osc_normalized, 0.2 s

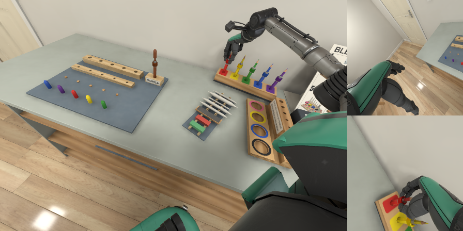R 548 -648 918, -6 -9 -99, 90 -43 -1, 15, tips 15 30 124, 24 61 125, 7 60 125, -10 43 56, -22 42 51. L 484 288 1290, 0 0 -100, -95 -30 0, 96, tips 15 12 123, 21 -106 124, 4 -106 125, -13 -107 122, -28 -104 102. Base. Head -32 39. Camera 162 -46 1215, 51 -42 -76, -52 -84 11

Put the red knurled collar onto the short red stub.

[0.005, 0.000, 0.004, -0.007, 0.002, -0.672, 1.00, 0.000, 0.000, 0.000, 0.000, 0.000, 0.000, 0.000, 0.000, 0.000, 0.000, 0.000, 0.000, 0.000, 0.000, 0.000, 0.000, 0.000, 0.000, 0.000, 0.000, 0.000, -1.00, 0.000, 0.000, 0.000, 0.000, 0.000, 0.000, 0.000, 0.000, 0.000, 0.000, 0.000, 0.000, 0.000, 0.000, 0.000, 0.000, 0.000, 0.000, 0.000, 0.000]
